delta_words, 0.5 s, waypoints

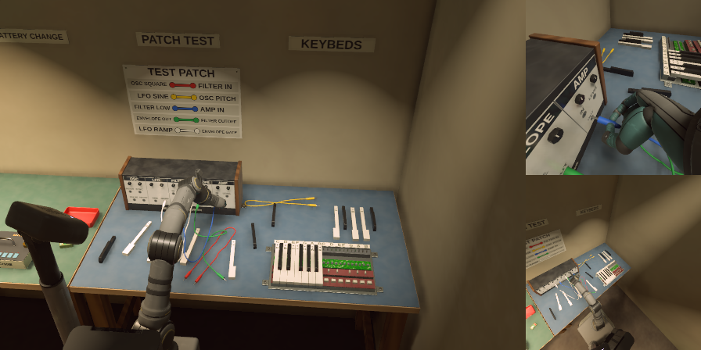R -180 1156 1428, -18 75 64, 93 34 -13, 0, tips 14 30 91, 15 46 93, 5 38 52. Base. Camera 1244, 0 58 81, 100 0 0

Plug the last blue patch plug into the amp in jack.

R right 1 up 1 away 12 tipnear 4 cw 1 tipleft 1 open 1t503516490i504484488m500500500
